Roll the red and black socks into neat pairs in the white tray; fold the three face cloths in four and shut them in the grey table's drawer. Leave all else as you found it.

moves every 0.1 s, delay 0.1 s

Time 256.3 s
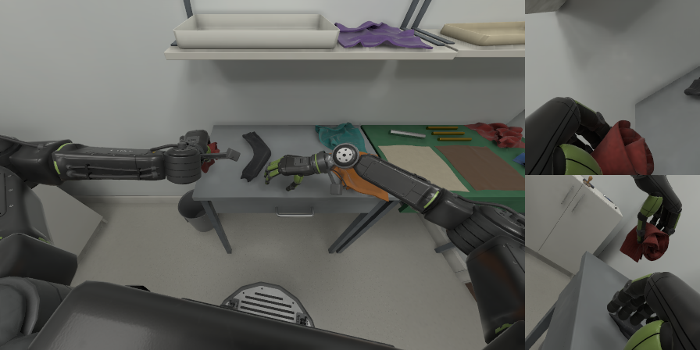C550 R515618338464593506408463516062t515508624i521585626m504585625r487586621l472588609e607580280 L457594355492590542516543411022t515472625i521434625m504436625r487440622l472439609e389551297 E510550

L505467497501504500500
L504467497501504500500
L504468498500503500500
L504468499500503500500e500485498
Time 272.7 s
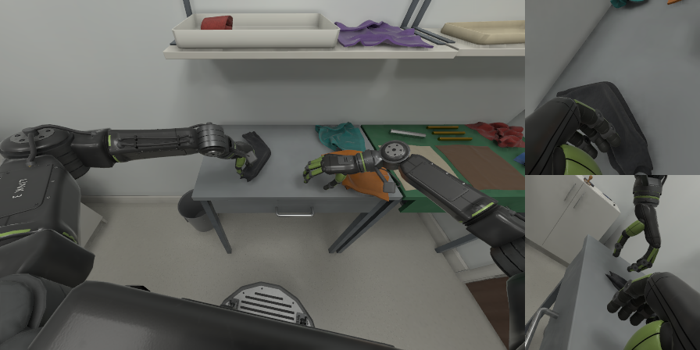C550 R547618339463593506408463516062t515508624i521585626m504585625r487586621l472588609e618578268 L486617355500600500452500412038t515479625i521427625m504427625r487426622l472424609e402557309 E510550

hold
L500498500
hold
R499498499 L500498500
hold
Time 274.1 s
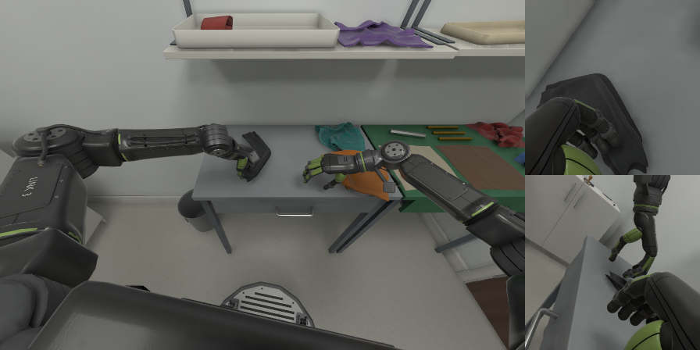C550 R547618339463593506408463516062t515508624i521585626m504585625r487586621l472588609e618578268 L486622356496600492452491413038t515480624i521427625m504427625r487426622l472425609e405558311 E510550

L500509500497500502500
L500509500497500502500
L500508500497500502500
L500505500
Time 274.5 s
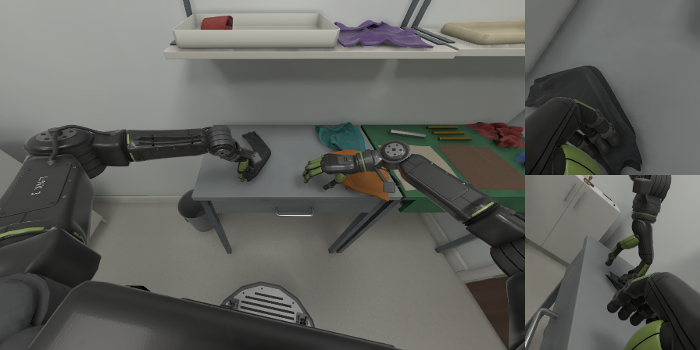C550 R547618339463593506408463516062t515508624i521585626m504585625r487586621l472588609e618578268 L486627356492599487452485413038t515480624i521427625m504427625r487426622l472425609e408560312 E510550

L500501499
hold
hold
hold
L498500493
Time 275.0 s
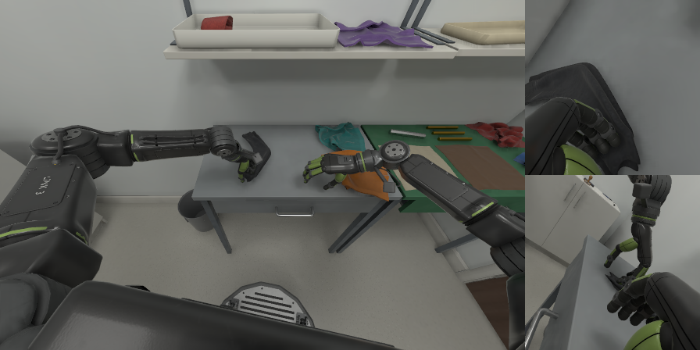C550 R547618339463593506408463516062t515508624i521585626m504585625r487586621l472588609e618578268 L486627356492599487452485413038t515480624i521428625m504427625r487426622l472425609e408560313 E510550

L497500487m499500501
L496500484e493498496
L496500484e495497497
L497500484
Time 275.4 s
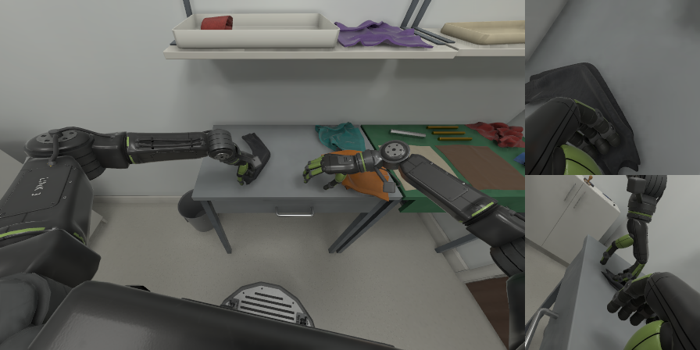C550 R547618339463593506408463516062t515508624i521585626m504585625r487586621l472588609e618578268 L485627351492599487453485413038t515480624i521427625m503427626r487426622l472425609e405559311 E510550

L497501484
L496501484
L496500484m501500500
L496501484
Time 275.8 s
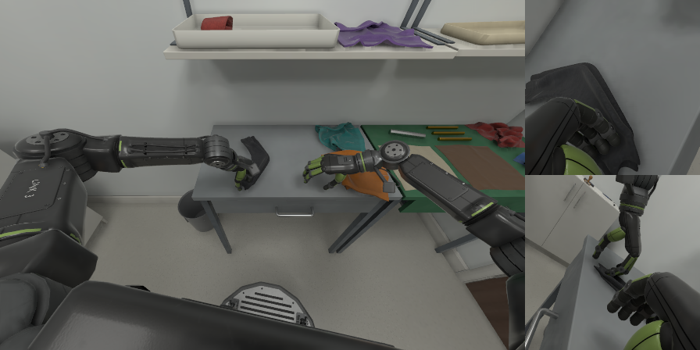C550 R547618339463593506408463516062t515508624i521585626m504585625r487586621l472588609e618578268 L484627344492599487452485413038t515480624i521427625m504427626r487426622l472425609e403559309 E510550

L496501484
L496500484i500500501
L496500484
L496501484
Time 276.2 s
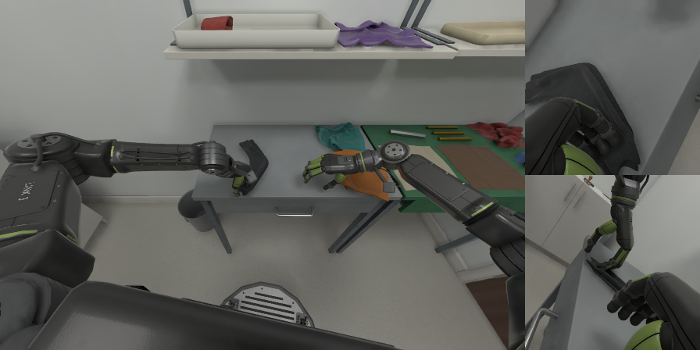C550 R547618339463593506408463516062t515508624i521585626m504585625r487586621l472588609e618578268 L483627339492599487452485413038t515480624i521427626m504427625r487426622l472425609e400560307 E510550

L497501483
L496501483
L496501484500500500500t500499500i501500500r500501500
L497500488503500498500
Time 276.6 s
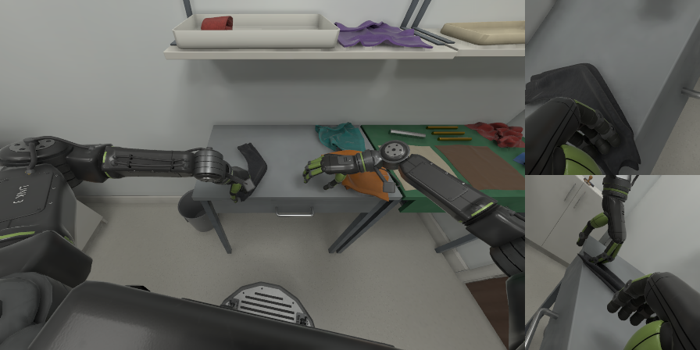C550 R547618339463593506408463516062t515508624i521585626m504585625r487586621l472588609e618578268 L481627332493599488453486413037t515480624i521427626m504427625r487426622l472425609e398561305 E510550

L497500492508500496500m499500500l500501500
L498500494511500494500i500500499m499501500
L499499496513500493500m499500500e488506488
L499500497514500492500
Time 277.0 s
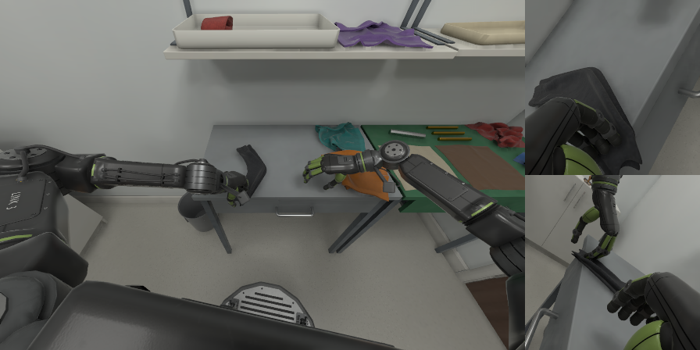C550 R547618339463593506408463516062t515508624i521585626m504585625r487586621l472588609e618578268 L481627330499600500452499412036t515479624i522428625m504428625r487427622l472425609e393563300 E510550

L499502497514500492500t500501500i500499500m501499500r500499500l500498500
L498503497514500493500m501499500
L499503498514500493500t500503500i500497500m501497500r500497500l500497500
L499504498514500492500
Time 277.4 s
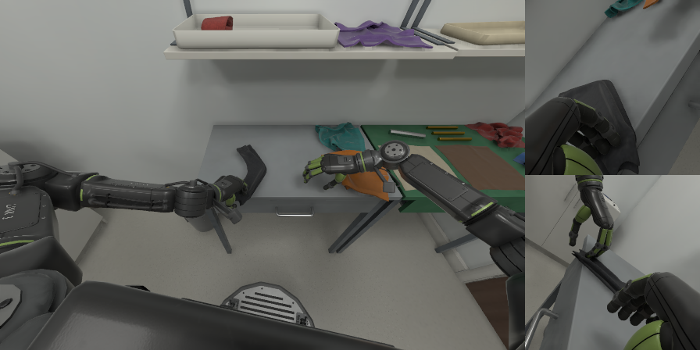C550 R547618340463593506408463516062t515508624i521585626m504585625r487586621l472588609e618578268 L481629331512597523454526415039t515480624i522426625m504426626r487426622l472423609e389569294 E510550

L499504499514501492500t500504500i499496500m500496500r500496500l500496500
L499504499514501493500l500497500
L500505499513500493500t500504500i500496500m500496500r500496500l500496500
L500505498512500493500t500503500
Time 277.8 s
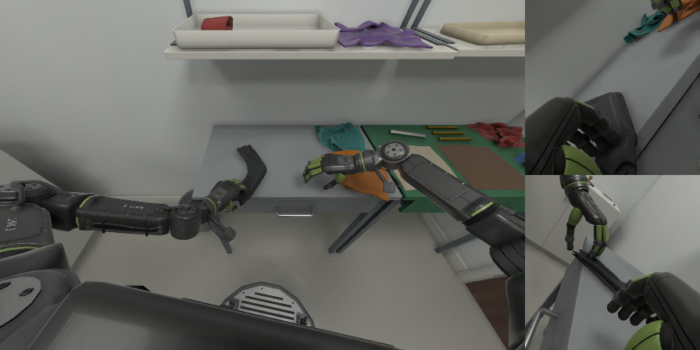C550 R547618340463593506408463516062t515508624i521585626m504585625r487586621l472588609e618578268 L481630331521589539457545422046t515483624i521423625m504423626r487422622l472420609e386576288 E510550

L500504499510500494500
L500502499506500497500
hold
L500498500501500500500
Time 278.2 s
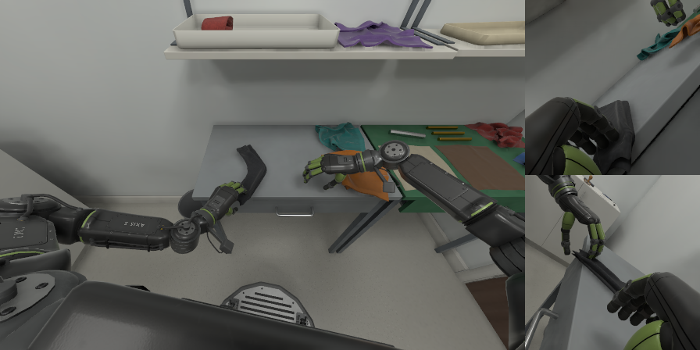C550 R547618340463593506408463516062t515508624i521585626m504585625r487586621l472588609e618578268 L481632331527583549460556428051t515486624i521420625m504420626r487420622l472418609e386579286 E510550

hold
L500499499
L500500499501500499500t500502500i500499500m500499500r500498500l500498500
L501501501506500497500
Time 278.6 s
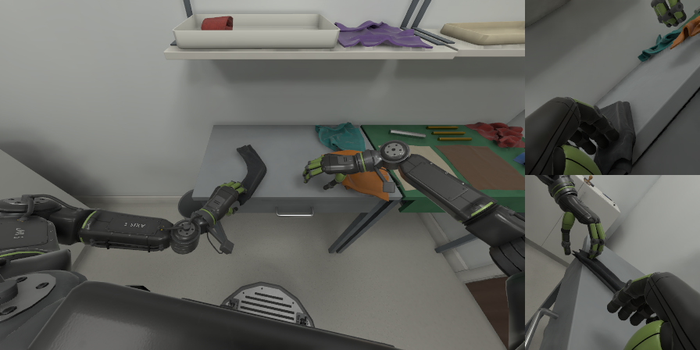C550 R547618340463593506408463516062t515508624i521585626m504585625r487586621l472588609e618578268 L481632331528581551461558429052t515487625i521420625m504420626r487419622l472417609e386579285 E510550

L502503502511500495500t500500499i499500500m499500500r500501500l501500500e504510499
L502504503512500494500t500499500i500501500m500501500r500501500l500501500
L502502504511500494500i500500501r500505500l500505500
L503501504509500495500t500495500i500502500m500502499r500506500l500506500
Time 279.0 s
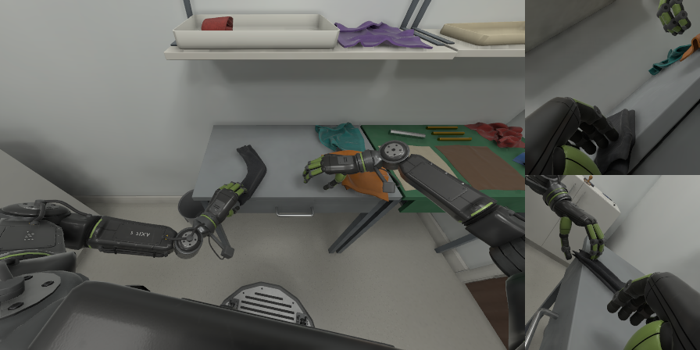C550 R547618340463593506408463516062t515508624i521585626m504585625r487586621l472588609e618578268 L482633333534571562466571438051t515486624i521420625m504420626r487420622l472418609e388584285 E510550

L502500503507500496500i500505500m500504500r500504500l500503500
L502499502506500497500i500503500m500502500r500504500l500504500
L502499501504500497500t500497500i500504500m500504500
L501499500502500498500i500501500m500501500r500504500l500504500
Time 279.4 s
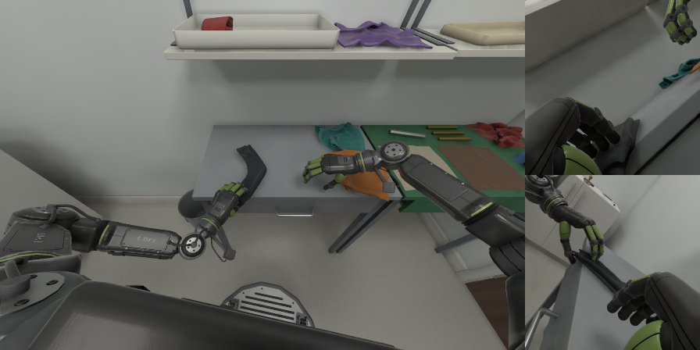C550 R547618340463593506408463516062t515508624i521585626m504585625r487586621l472588609e618578268 L483633335537563568470578445043t515482624i521424626m504423625r487426622l472424609e390587285 E510550

L500498499t500493499i500504499m500502499r500503500l500503500
L499497499t500496500i500504500m500505500
L499497499i500503500m500502500r500503500l500503500
L500497499500500501500t500499501i500503501m500503501
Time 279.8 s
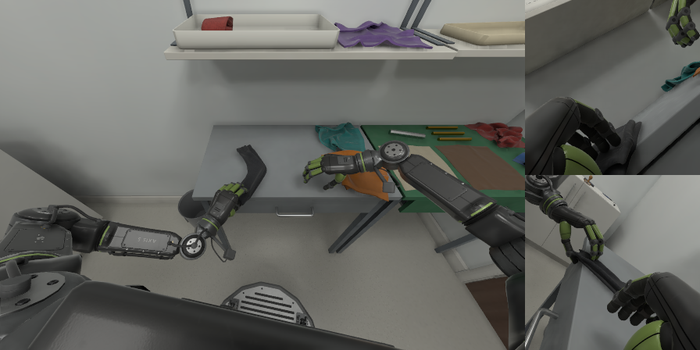C550 R547618340463593506408463516062t515508624i521585626m504585625r487586621l472588609e618578268 L483632335538562569470578445034t515477624i521428625m504428625r487429622l472427609e389587285 E510550

L500497498499500501500t500497500i500505500m500505500r500504500l500504500
L499497499498500501500t500496500i500505500
L499497499498500501500t500496500i500506500m500505500r500504500l500505500
L500497499498500501500t500496500i500504500m500505500
